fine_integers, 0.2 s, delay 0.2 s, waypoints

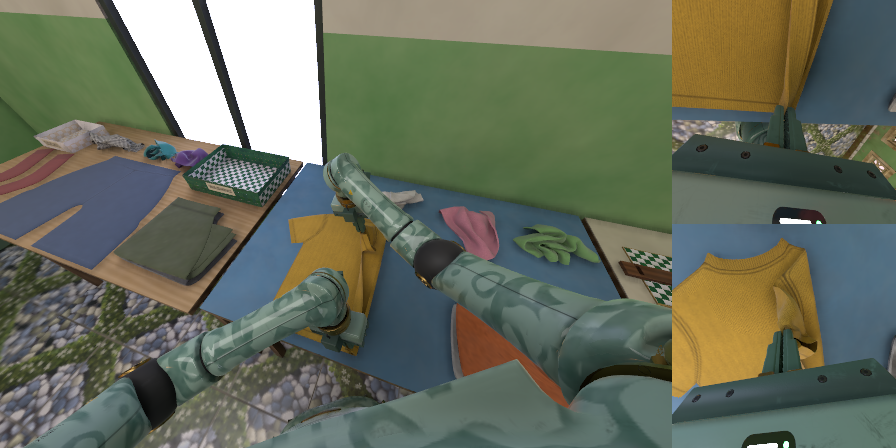R 550 -201 858, -7 -28 -96, -54 -80 27, 2. L 265 -79 820, -15 -21 -97, -53 -81 26, 4. Base. Head -14 49. Camera 140 -19 1377, 64 -16 -75, -25 -97 0
55043,-20052,85782,27322,-8209,195,186,26496,-7900,82016,27674,-8280,-1216,369,0,0,0,-2481,8493

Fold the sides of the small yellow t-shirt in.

56566,-17768,81816,27301,-8192,308,324,27016,-7029,80797,27077,-7994,-1399,275,22,-4,2,-2501,8499
